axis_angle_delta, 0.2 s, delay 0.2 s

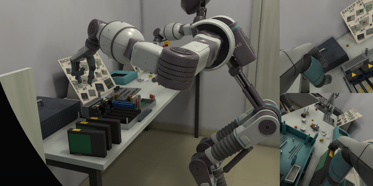R 678 -738 868, 0 1 -100, 15 99 1, 119, tips 22 -23 146, 30 139 146, 6 139 147. L 590 463 1014, 0 0 -100, -100 0 0, 16, tips 21 -32 153, 23 -84 155, 9 -54 93. Base. Camera -138 1529 1325, 38 -88 -29, -92 -38 -4

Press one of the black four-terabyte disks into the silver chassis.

right position: 0.0 0.0 2.2; rotation: -0.96 0.29 0.01 0.2; thumb: 0.0 2.7 0.6; index: -0.1 -2.1 0.7; middle: 0.0 -1.0 0.2
left position: 0.0 0.0 0.0; gripper: 1.7; thumb: 0.0 -0.1 0.0; index: 0.1 0.1 -0.1; middle: 0.0 0.0 0.0
base: 0.0 0.0 0.0
